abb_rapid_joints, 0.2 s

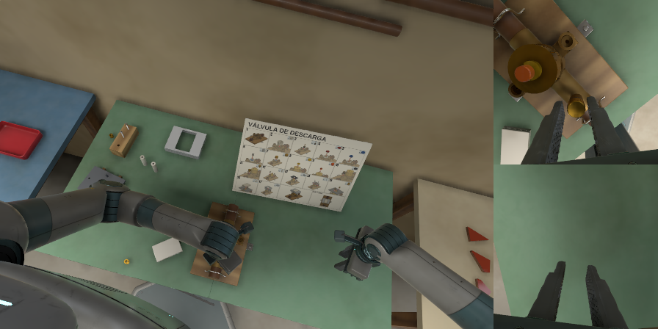R joints 85 72 -121 118 69 -60 -30, 427 -434 147, 0 0 -100, 99 -12 0, 31. L joints 31 5 -81 114 34 -111 66, 303 -85 92, 0 0 -100, -44 -90 0, 34. Torso joints 926. Base. Camera 165 -131 1037, 45 8 -89, 36 -93 10
T_ROB_R: MoveAbsJ [84.6,71.8,-121.4,118.3,68.7,-59.6,-30.0], vmax, fine, tool0;
T_ROB_R: g_MoveTo 30.5;
T_ROB_L: MoveAbsJ [31.1,4.5,-80.7,113.6,33.8,-111.0,66.3], vmax, fine, tool0;
T_ROB_L: g_MoveTo 33.6;
Set_torso [926.4];
Set_base [0.0,0.0,0.0];

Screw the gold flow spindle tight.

T_ROB_L: MoveAbsJ [31.3,4.5,-80.8,113.6,34.0,-111.0,65.9], vmax, fine, tool0;
T_ROB_L: g_MoveTo 0.0;
Set_base [0.1,0.0,0.0];
